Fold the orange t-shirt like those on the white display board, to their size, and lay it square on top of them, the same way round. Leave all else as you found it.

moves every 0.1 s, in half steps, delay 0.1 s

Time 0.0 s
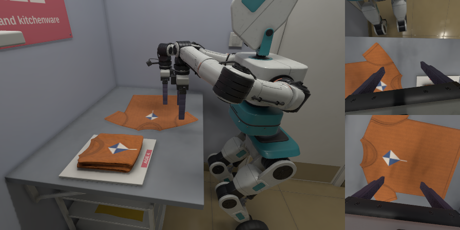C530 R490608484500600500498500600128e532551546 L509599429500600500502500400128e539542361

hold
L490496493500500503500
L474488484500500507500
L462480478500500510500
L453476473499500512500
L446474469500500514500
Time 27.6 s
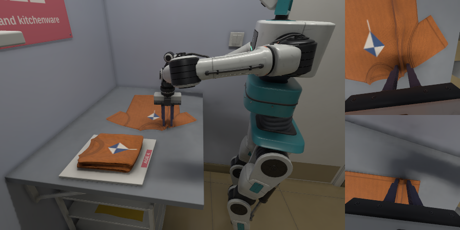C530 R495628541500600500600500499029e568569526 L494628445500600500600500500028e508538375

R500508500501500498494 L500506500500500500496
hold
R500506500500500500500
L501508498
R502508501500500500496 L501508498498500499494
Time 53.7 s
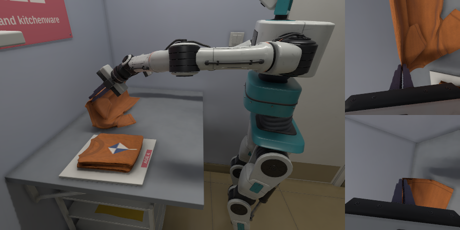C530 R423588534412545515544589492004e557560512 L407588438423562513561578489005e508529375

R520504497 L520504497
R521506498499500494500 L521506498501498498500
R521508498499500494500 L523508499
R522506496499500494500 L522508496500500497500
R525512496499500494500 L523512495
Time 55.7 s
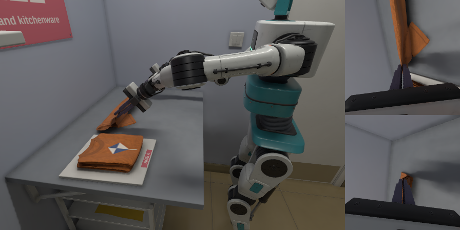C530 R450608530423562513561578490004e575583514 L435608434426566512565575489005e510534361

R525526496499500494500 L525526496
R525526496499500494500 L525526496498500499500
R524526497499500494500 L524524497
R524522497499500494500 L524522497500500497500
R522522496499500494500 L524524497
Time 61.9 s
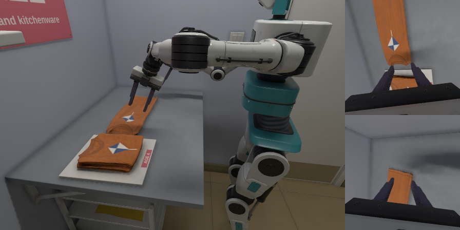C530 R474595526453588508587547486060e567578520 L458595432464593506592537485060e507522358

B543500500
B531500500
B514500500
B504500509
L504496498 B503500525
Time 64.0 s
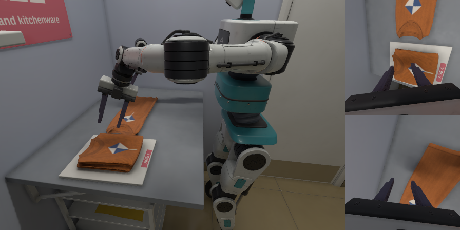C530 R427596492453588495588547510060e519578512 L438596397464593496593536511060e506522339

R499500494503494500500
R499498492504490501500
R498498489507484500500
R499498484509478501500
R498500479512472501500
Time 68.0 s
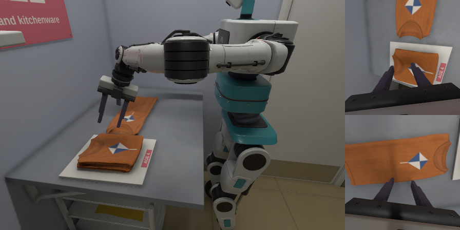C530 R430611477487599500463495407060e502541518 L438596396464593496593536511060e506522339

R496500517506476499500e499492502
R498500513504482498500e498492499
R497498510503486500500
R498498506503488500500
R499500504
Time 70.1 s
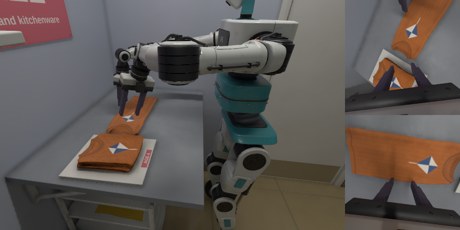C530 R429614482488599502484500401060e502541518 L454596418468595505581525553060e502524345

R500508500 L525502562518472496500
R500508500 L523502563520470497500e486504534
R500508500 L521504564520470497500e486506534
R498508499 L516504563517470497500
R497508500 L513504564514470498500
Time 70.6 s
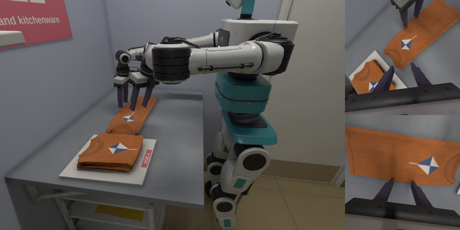C530 R429616482488599502484500401060e502542517 L461597435469594513564511576060e498527354

R499510502 L509506566510472500500
R499510502 L508512567506472499500
R500508500 L507518569504474501500
R500508500 L506524568504474501500
R500508500 L505526565503474500500
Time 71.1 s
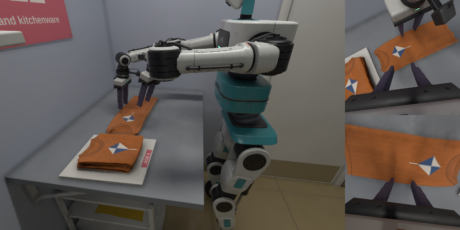C530 R429619482488599502484500401060e502543516 L464600453467594512541503591060e494530371

R500508500 L504530560503476500500
R500508500 L503532554503478502500
R500508500 L502534546503480502500
R500506500 L499536539503484500500
R500506500 L495542531503492500500
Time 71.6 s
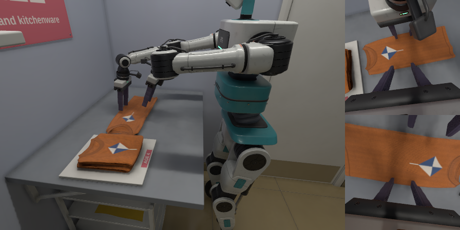C530 R429621482488599502484500401060e502544516 L465608469465593506520501598060e494536390

R500506500500498500500 L491550526502498501500
R500504500 L490554520
R500502500 L490550517
R500502500 L495528511
L498508503
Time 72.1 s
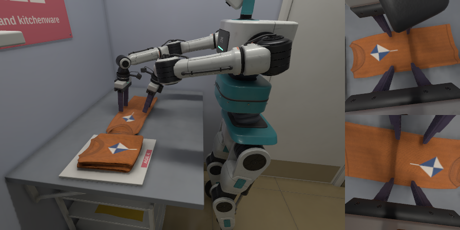C530 R429622482488599502484500401060e502545516 L463621476465593505516500599060e497544399

L500500500
hold
hold
R500502500 L500502500
R500504500 L500504500
hold
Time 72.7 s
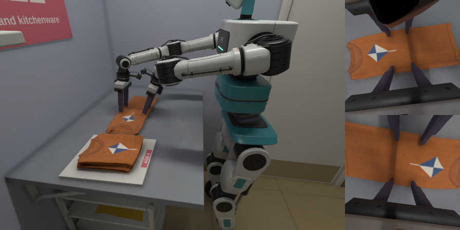C530 R429623482488599502484500401060e502545516 L463623476465593506516500599060e497544399

R500502500 L497502500
R500502500 L497502500
R498504499
R498504499 L500504500
hold
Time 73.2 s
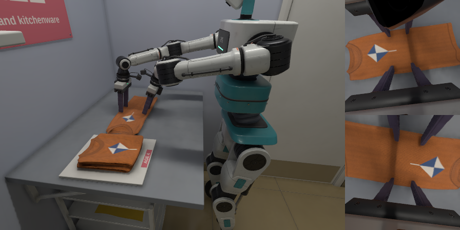C530 R428624482488599502485500401060e502545515 L462623476465593506516500599060e498545399

R500502500 L497504500
R500504500 L497504500
R499504502
R499504502
L500502500
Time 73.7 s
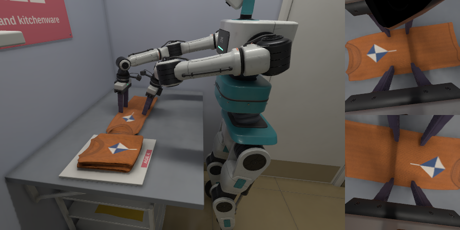C530 R428624482488599502485500401060e502546515 L462624476465593506516500599060e498545400

R500502500
R500504500 L499504502
hold
R500502500 L498502499
R500502500 L498504499
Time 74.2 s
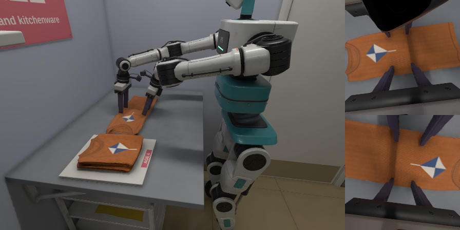C530 R428625482488599502485500401060e502546514 L462625476465593506516500599060e498546400

R500504500 L497506500
R500504500 L497506500
hold
R500502500 L500504500
hold
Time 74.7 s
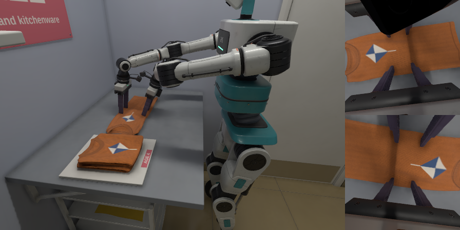C530 R428626482488599502485500401060e502546514 L461626476465593506516500599060e498546400

hold
hold
R500504500
R497506500 L497504500
R497506500
R500506500
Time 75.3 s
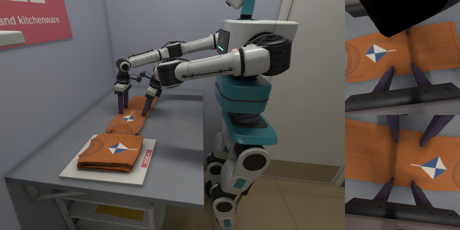C530 R428627482488599502484500401060e502547514 L461626476465593506516500599060e498546400

R500506500
L500504500
R500506500
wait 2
R500508500
L498506499
hold
L500504500
R500506500
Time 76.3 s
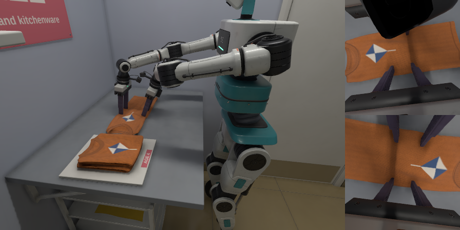C530 R428627482488599502484500401060e502547513 L461626476464593506516500599060e498547400

L497506500
R499508502
L500504500
R500506500
L498506499
hold
R500506500500500500490 L498506499500500500490
R500508500500500500490 L498506499500500500490
R499508502500500500490 L498506499500500500490
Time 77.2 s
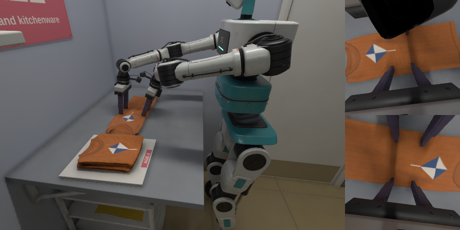C530 R428627482488599502484500401060e502547513 L461626476464593506516500599060e498547400

hold
R500506500 L500508500500500497504
R500506500501500498504
hold
hold
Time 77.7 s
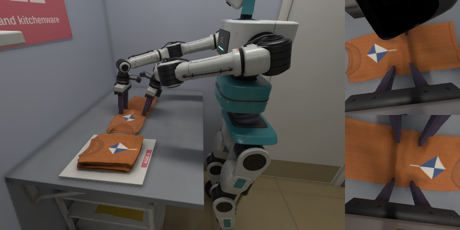C530 R428627482488599502485500401054e502547513 L461626476465593506516500599054e498547401

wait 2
R500508500500500500490 L498508499500500500490
R500508500500500500490 L498508499500500500490
R500506500500500500490 L498506499500498500490
hold
R500508503500500500504 L500508500500500500504
hold
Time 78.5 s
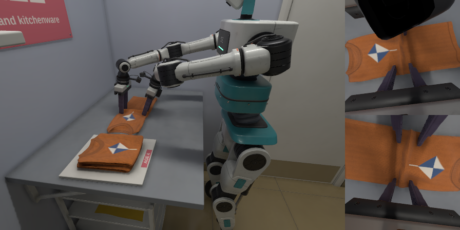C530 R428627481488599502485500401044e502547513 L461626476464593506516500599044e498547401

R502506501500500500490 L498508499500500497490
R500508503501500498490 L498508499500500497490
R499508502501500498490 L500506500500500500490
R500508500500500500496
R502508501500502500504 L498508499
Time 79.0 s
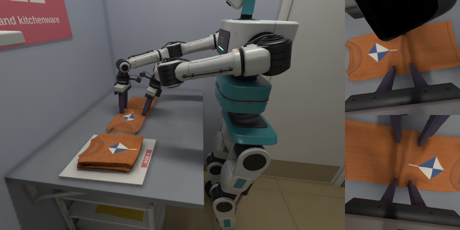C530 R428627482488599502485500401039e502547512 L461626477464593506516500599047e498547401

L498508499498500499504
R500508500501500498490 L500508497498500499497
R500508500501500498490
R500508500500500500490
L498508499
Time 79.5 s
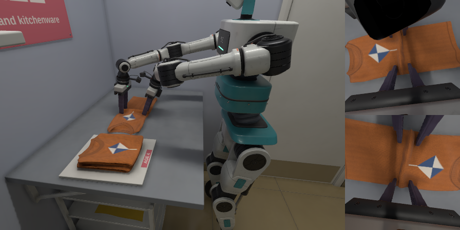C530 R428627482488599502484500401042e502547512 L461626477464593506516500599036e498547401

hold
R500508503501500498503
R500510503501500498496 L498508499501500498491
hold
R502508501500500500500 L501506498500498500503
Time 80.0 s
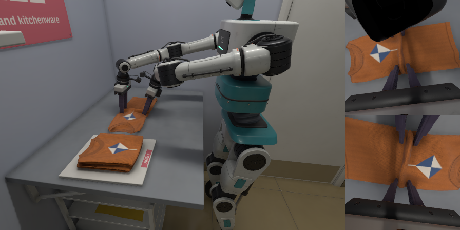C530 R428627482488599502484500401034e502547512 L461626477464593506516500599027e498547401

hold
L500508500
hold
R500510503500500500492 L498508499500500497490
L498508499500500497490
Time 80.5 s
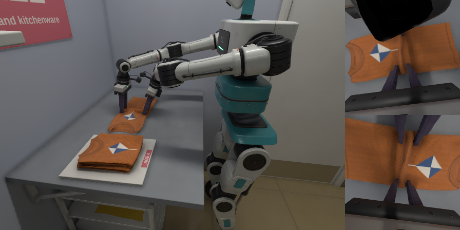C530 R428627482488599502484500401029e502547513 L461626477464593506516500599030e498547401

L500508500500500500490
R500508503501500498500
hold
hold
R500508500500500500503
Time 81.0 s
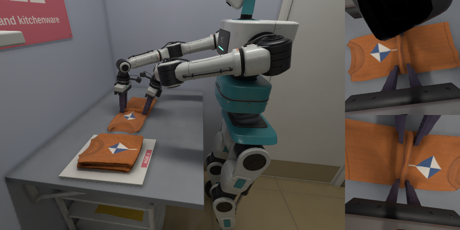C530 R428627482488599502484500401022e502547513 L461626477464593506516500599030e498547401

hold
hold
L500508497500500497504
R500508503501500498490 L500508497500500497497
R500508503501500498490 L498510499
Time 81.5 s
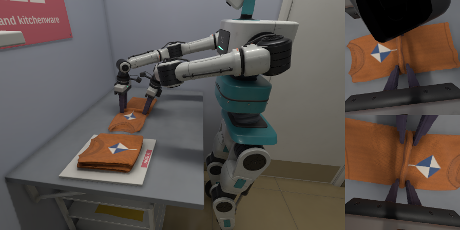C530 R428627482488599502484500401025e503547513 L461626477464593506516500599024e498547401

R502508501500500500490 L498510499500500500500
L500508497
L500508497500500500490
R499510502
R499510502501500498495 L500508500498500499496
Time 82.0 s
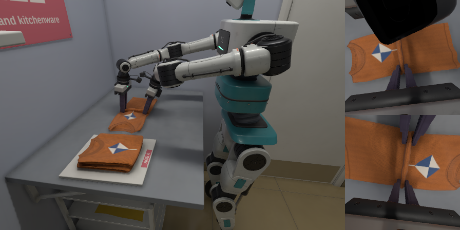C530 R428627482487599502484500401016e503547513 L461626477464593506516500599015e498547400

hold
hold
hold
R499508502
hold
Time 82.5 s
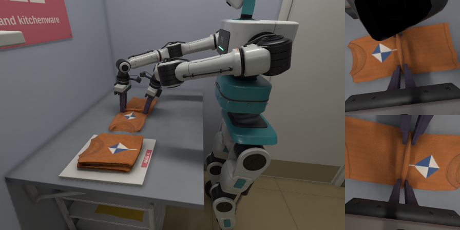C530 R428627481488599502484500401012e502547512 L461626477464593506516500599012e498547401

R500508503500500500494 L498508499501500498494
R500508503500500500494 L498508499501500498494
L500508500500498500494
hold
L500510500498500499500
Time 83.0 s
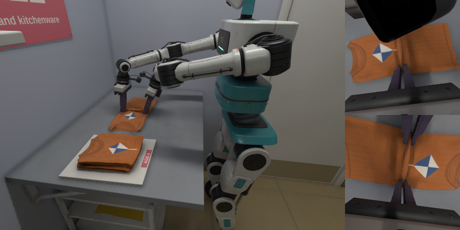C530 R428627482488599502484500401006e502547513 L461626477464593506516500599009e498547401

hold
L500508500
L500508500501500498500
hold
hold
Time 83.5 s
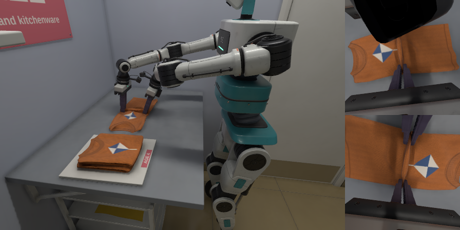C530 R428627481488599502484500401006e502547513 L461626477464593506516500599008e498547401

hold
hold
R500506503
hold
R500508503
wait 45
R500498503 L501500498
R500488503 L501490498
R499478502 L500482500
R497472500 L500474500
R499470502 L501470498
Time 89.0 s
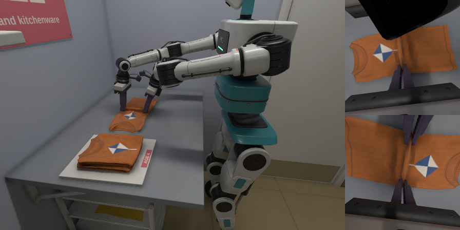C530 R428625482488599502484500401006e502546514 L461624476465593506516500599007e498546400

R500470500 L500470500
R500468500 L500468500
R500466500 L500466500
R500464500 L500464500
R500462500501500498500 L502462501498500499500
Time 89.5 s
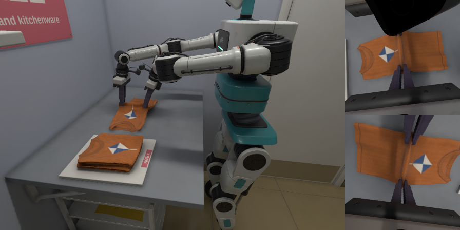C530 R428616482488599502484500401006e502542516 L461616476465593506516500599007e497541399

R501460498 L502460501
R501460498 L503460500
R502458501 L501458498
R503458500 L502458501
R503458500 L503458500
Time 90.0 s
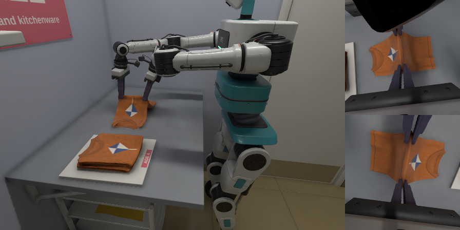C530 R428605482488599502484501401006e501537517 L461605476465594505516500599007e496535398

R503456500 L503458500
R503458500e501476506 L501458498
R503458500e499470504 L503458500
R503460500e500474503 L504458501
R502458501 L502458501
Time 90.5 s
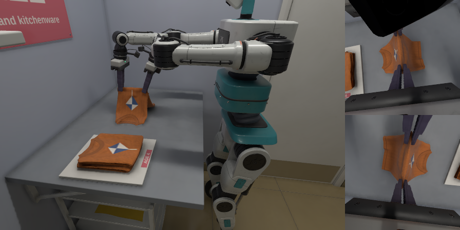C530 R429593482488599502484501401006e501531519 L462593476465594505516500599007e495529398

R503460500 L503460500
R503460500 L503462500
R503462500497500500500 L504464498497500500500
R501464498 L503462500
R503466500 L501464498
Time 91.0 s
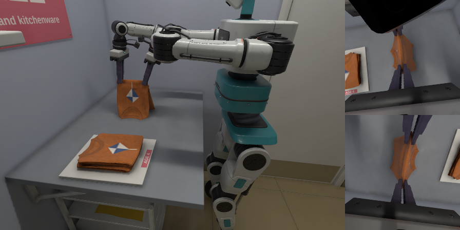C530 R430582482488599502484500401006e501526519 L463582476465594505516501599007e495524398

R502468497500502500500 L502468497499502502500
R502468497497502500500 L502470497
R504470498 L502472497498502499500
R502474501 L501472498
R501476498500502500500 L503474500497500500500
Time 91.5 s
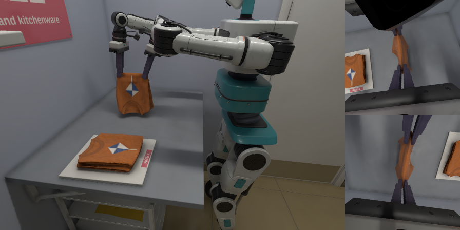C530 R430573481488599500483498401006e501522519 L463573475465593504517502598007e496519398

R501478498 L501478498
R503482500 L501482498
R500490500497500500500 L501490498
R500496500
R500500500500500500500
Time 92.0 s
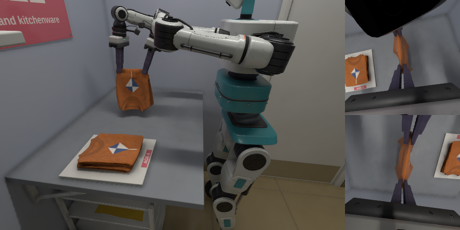C530 R431568481488599499482497402006e501519519 L464568475464593503517503598007e496516399

hold
R500500500 L500500500
hold
hold
hold
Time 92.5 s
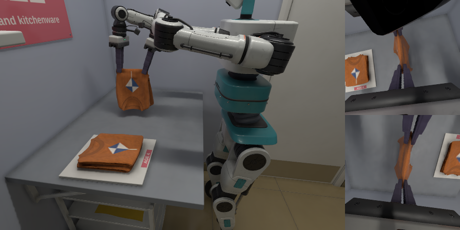C530 R431568481488599499482497402006e501519519 L464568475465593503517503598007e496516399

hold
hold
hold
hold
hold
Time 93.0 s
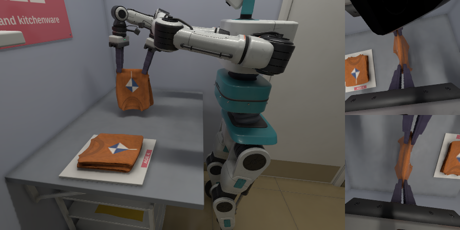C530 R431568481488599499482497402006e501519519 L464568475465593503517503598007e496516399

R500494500497504500500 L498494496497504500500
R500486500494508501500 L497488493494510501500
R500482500493510503500 L497482488493512503500
R498482499492512504500 L496480485493512503500
R498480496490512503500 L494480484490512503500
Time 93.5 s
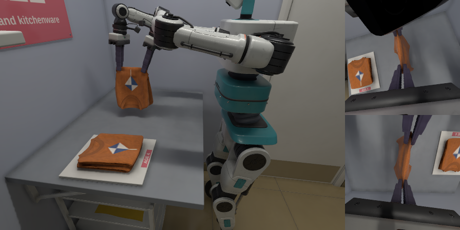C530 R431565481486599496477493403006e502519520 L463565473463593502524508597007e496514398

R500480497490514503500 L496480482489514502500
R500480497490516503500 L494480481489516502500
R500482497488518503500 L492482477489518505500
R498486496488518503500 L493486475488518506500
R501488496489518505500 L491486474488518506500
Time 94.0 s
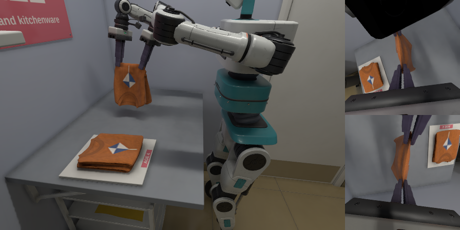C530 R430560480482598489463482409006e503518524 L461560468460592498537518591007e496511396

R500488493488518506500 L491488474487518505500
R500490493488520506500e510502527 L490490473487520505500
R500492493488520506500 L490490473488520506500
R501492491488520506500 L488490472490520507500
R503494490488518506500 L490492473491518506500
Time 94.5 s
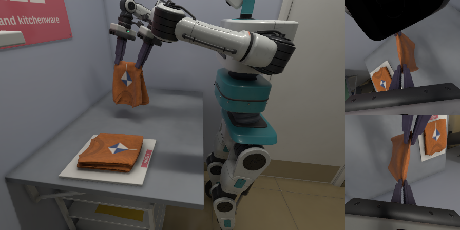C530 R430557478474595482449471419006e505520531 L459557460455589496551530580007e496508390

R503494490490518507500 L490494473491518506500
R503494492491516506500 L490496476491518506500
R503496492491516506500 L490498476491516506500
R503498492494514505500 L491498479491512506500
R503500492494510505500 L494500484494510505500
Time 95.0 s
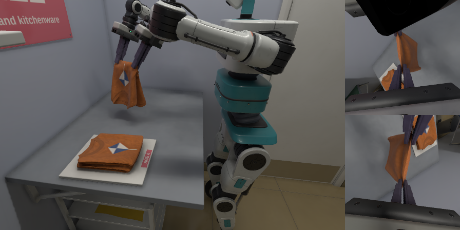C530 R431556476465591479439460432006e507522536 L456556453449586496562540568007e496506382

R501500496498506503500 L497500490498506503500
hold
R500500500500500500500
R500500500
hold
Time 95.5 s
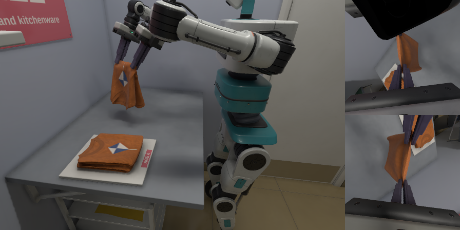C530 R431556475462590479437458435006e508523537 L455556452447585497563542565007e496506379

hold
hold
B500500502
B499500512
B497500528
